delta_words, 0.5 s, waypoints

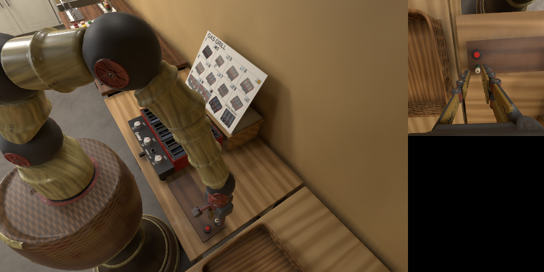R 45 847 290, 1 100 0, -54 0 84, 28. Base. Camera 946, 0 78 62, 100 0 0

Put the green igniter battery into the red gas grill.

R right 1 down 20 away 6 tipaway 0 B500500500
